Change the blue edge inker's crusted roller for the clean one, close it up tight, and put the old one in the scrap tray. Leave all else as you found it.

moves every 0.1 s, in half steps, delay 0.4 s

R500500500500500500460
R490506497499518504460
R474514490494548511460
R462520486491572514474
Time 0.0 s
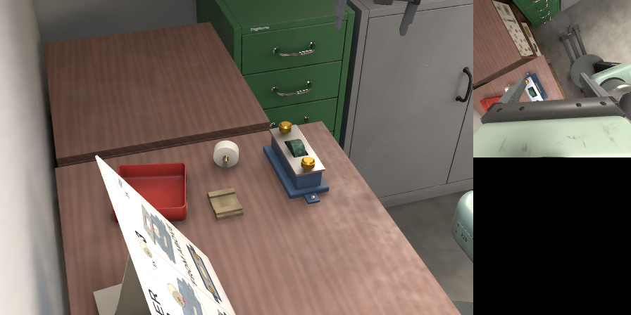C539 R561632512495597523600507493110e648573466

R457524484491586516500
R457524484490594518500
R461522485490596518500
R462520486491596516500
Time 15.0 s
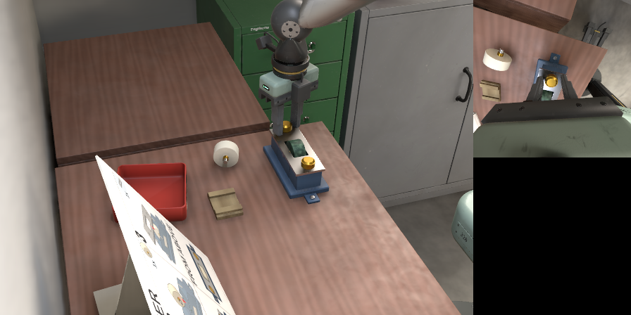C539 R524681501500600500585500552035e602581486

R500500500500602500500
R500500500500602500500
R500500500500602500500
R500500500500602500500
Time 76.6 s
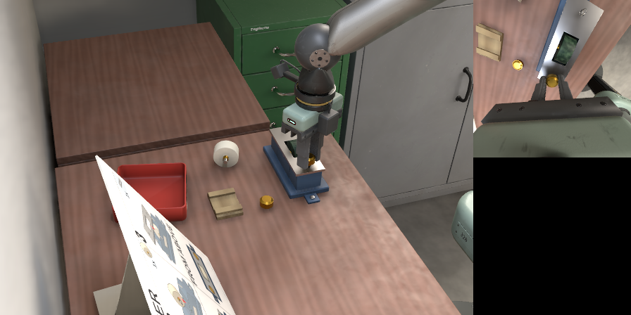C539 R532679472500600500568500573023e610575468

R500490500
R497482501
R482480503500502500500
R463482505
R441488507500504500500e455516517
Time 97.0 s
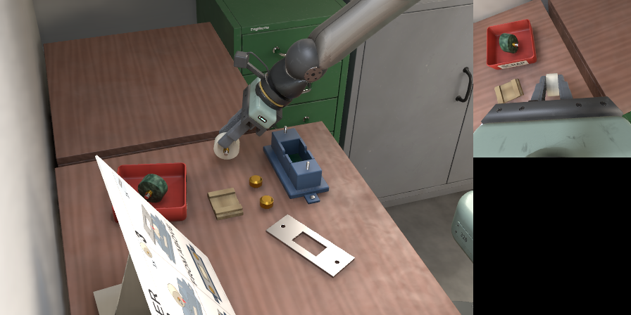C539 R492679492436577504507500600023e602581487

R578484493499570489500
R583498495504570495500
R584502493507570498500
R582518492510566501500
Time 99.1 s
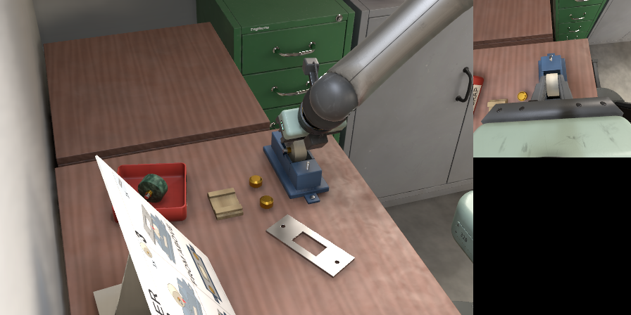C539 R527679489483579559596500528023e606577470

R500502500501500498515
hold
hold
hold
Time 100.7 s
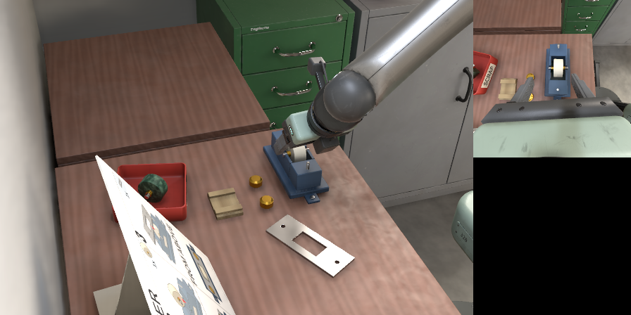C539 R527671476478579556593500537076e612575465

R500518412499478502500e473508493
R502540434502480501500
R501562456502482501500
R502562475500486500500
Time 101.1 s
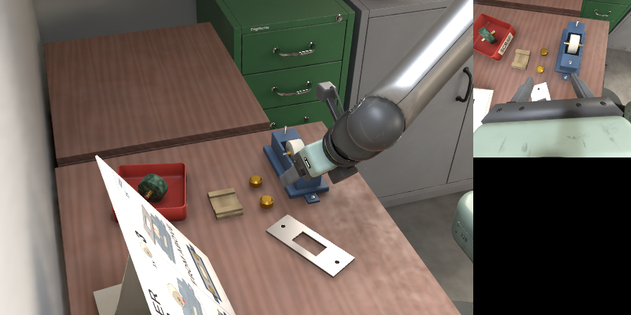C539 R528671452467579551583500555076e612575462

R501548492
R500526500499498502500
R500510500
hold
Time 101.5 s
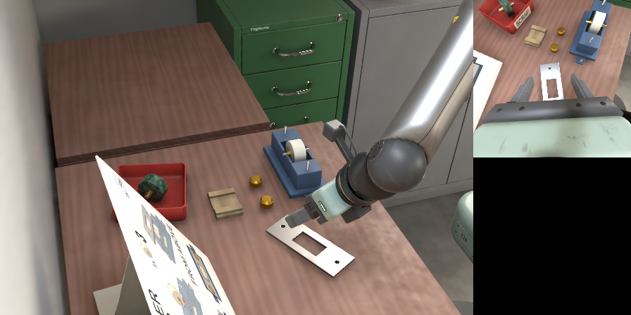C539 R528680437458579546574500568076e604578460

hold
R500516500
R502532501
R500536500
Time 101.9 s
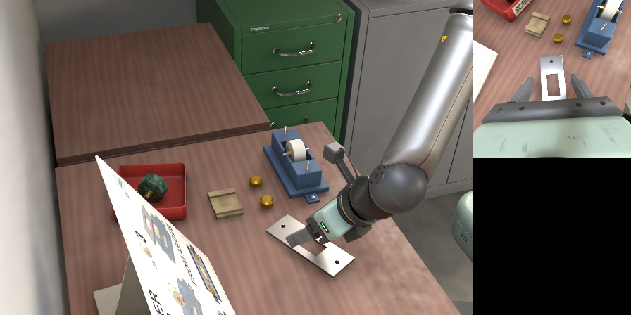C539 R528687436457578544572500570076e599579459

R500528500
R500516500501498498500
hold
R502500501500500500500
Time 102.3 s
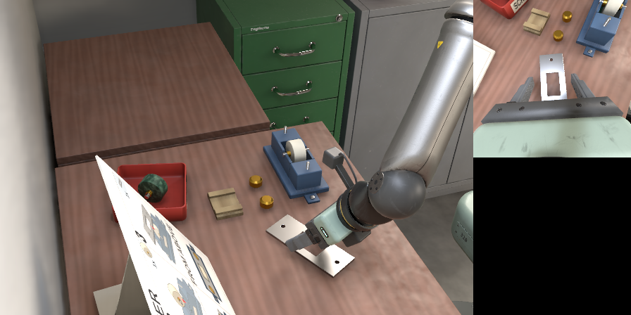C539 R528690436457578544572500570076e596581459

hold
R500500500
R498500499500500500460
R500500500500500500460
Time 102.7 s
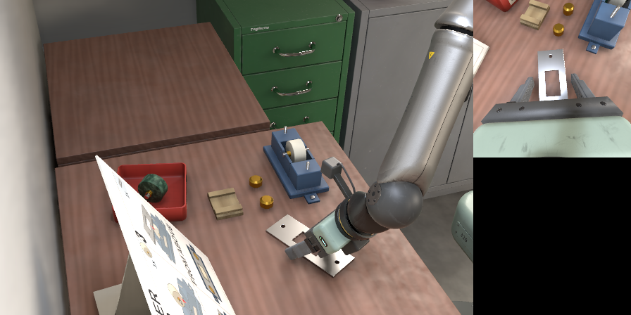C539 R528694436457578544571500570076e593582458

R500500500500500500460
R500502500500500500490
R500498500500500500490
R500482500500500500490
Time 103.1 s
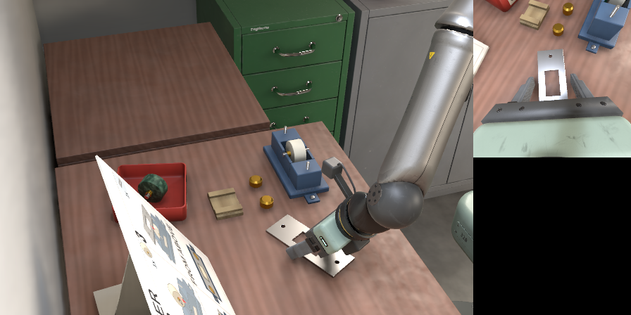C539 R528694436456578544571500570059e593582458

R500460500
R501438503500504500500
R499422510500508500500
R499422531498514499500
R500434554498518499500
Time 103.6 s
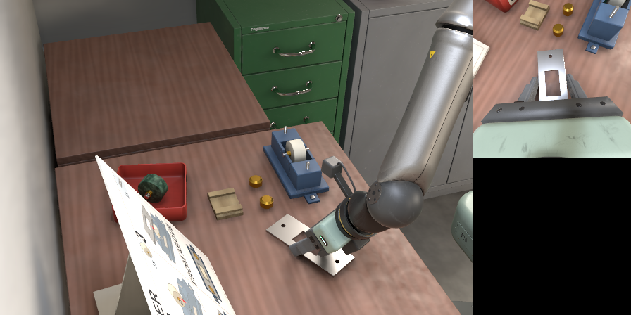C539 R528694436457579544571500570057e595582458

R497460577498522499500
R497484589501524498500
R497496596501526498500
R497498596500526500500
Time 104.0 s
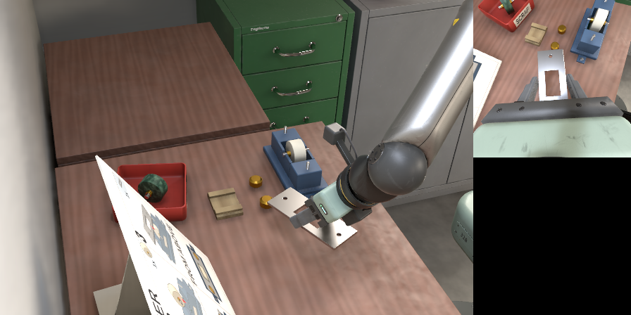C539 R528677439460579546575500566057e607577460

R497498596502524501500
R498498594504524501500
R499500590504522501500
R498504581502518501500
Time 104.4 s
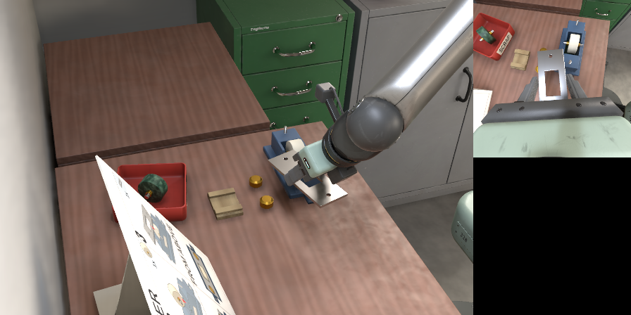C539 R528672455468580551585500553057e612575463

R498512558502512501500e485504520
R499518535502508501500
R502512515
R501504503
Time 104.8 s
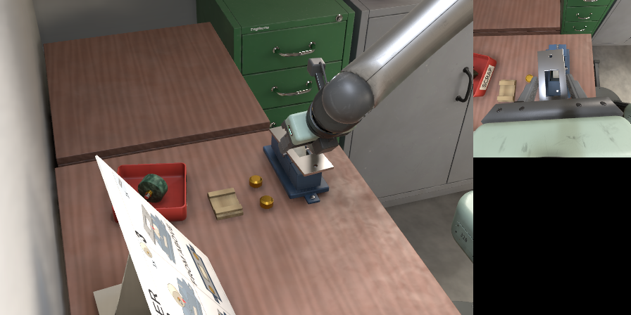C539 R527672479479579558594500535057e611575466

hold
hold
R500506500
R498514499
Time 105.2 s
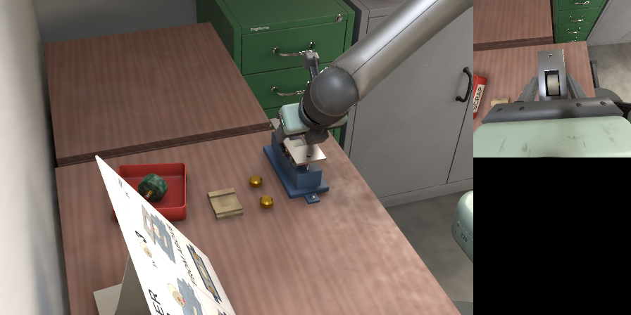C539 R527675488483579559596500528057e608576469

R498516499
R501512498
R501512498
R501512498
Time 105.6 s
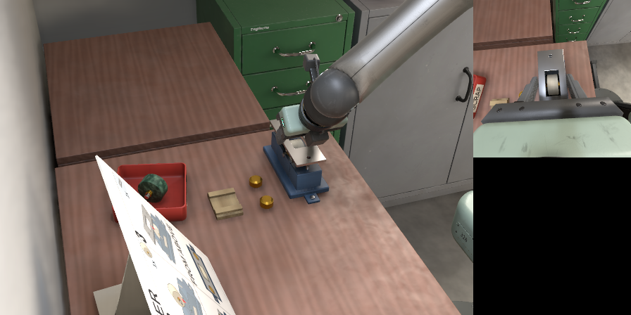C539 R527677488483578560596499528057e608576469

R500510500
R500508500
R500506500
hold
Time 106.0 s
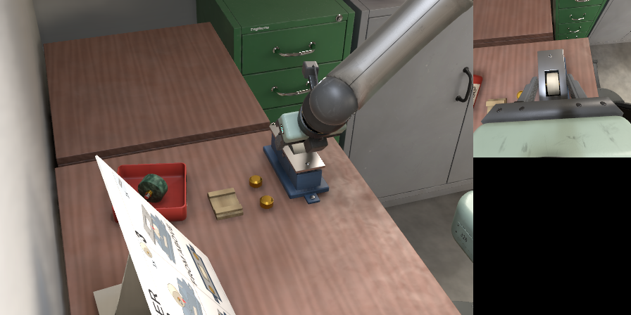C539 R527680488483578560596500528057e606577470

hold
R500502500500500500513
hold
hold
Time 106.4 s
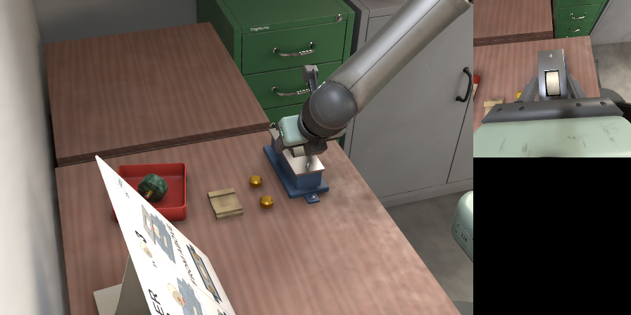C539 R527681488483578559596500528058e604577470

hold
R500488500
R500468500
R493452487494492492474
R480448462484476478500
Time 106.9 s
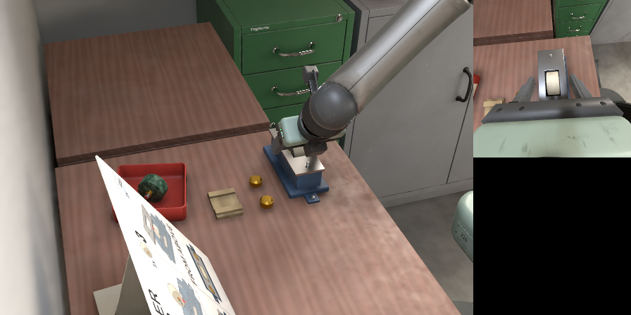C539 R527682488483579559596500528070e604578470

R470458442474464469500
R463480432467456464500
R460500429465450466500
R460510427463446470500
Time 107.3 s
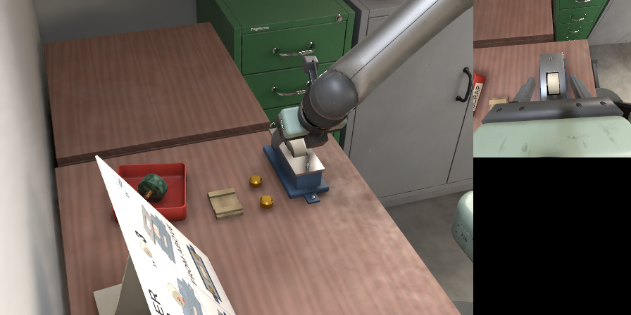C539 R526675487483580558595498531070e608576469

R466528435462446475500
R474554450460448479500e442534557
R482566469467456485500
R492564487479472493500
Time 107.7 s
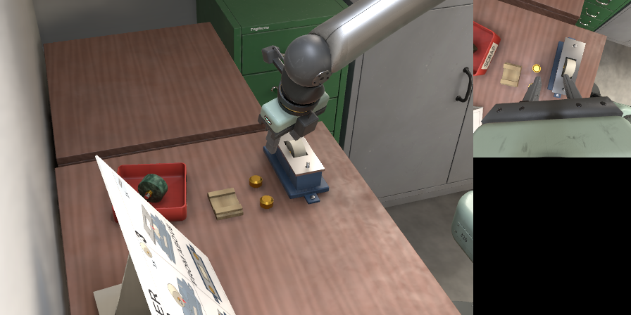C539 R518670473490594533578486561044e604578472

R499544496490488497500
R502520501
hold
hold
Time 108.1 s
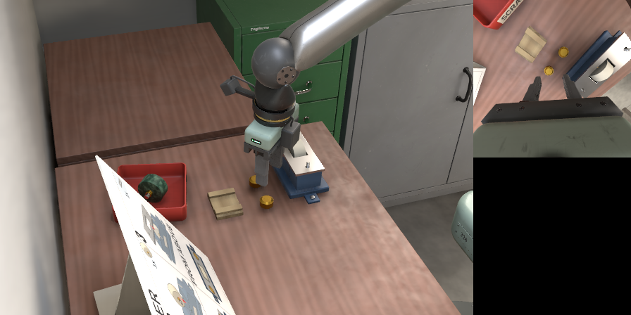C539 R512680461499600505547497588044e592584483

hold
R499514497
R499526496
R501534496
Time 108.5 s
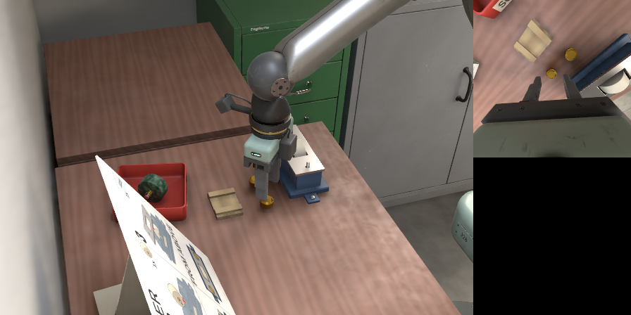C539 R513686461500600500542500591044e590587485

R501534498
R500530500
R500520500
R500510500
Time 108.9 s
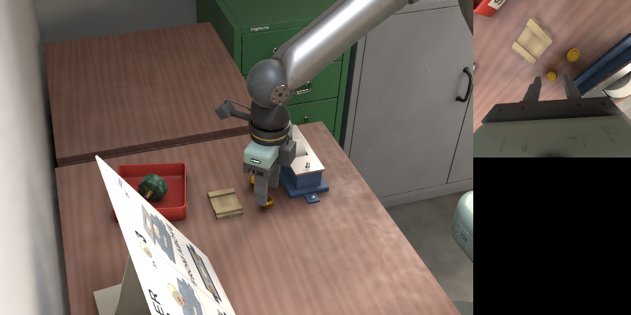C539 R512689460500600500543500591044e588588486

hold
hold
hold
R500498500500500500460
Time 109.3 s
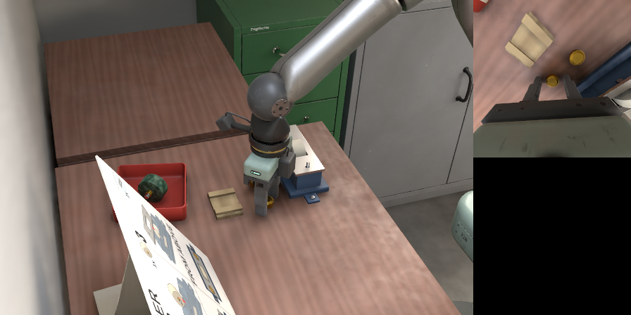C539 R512695460500600500543500590044e585589486

R500500500500500500460
R500500500500500500464
hold
R500490500
R500470500
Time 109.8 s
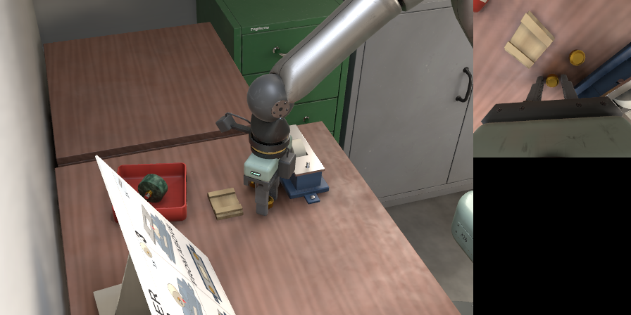C539 R513695460500600500543500590024e585590486

R499446502
R501424503
R505418518500504500500
R511424543500508500500
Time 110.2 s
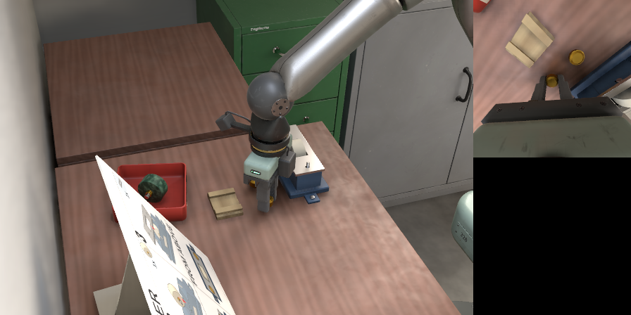C539 R513693460500600500543500590023e586589486

R518446571498510499500
R523474587498512499500
R526494598500512500500
R527500601502512501500
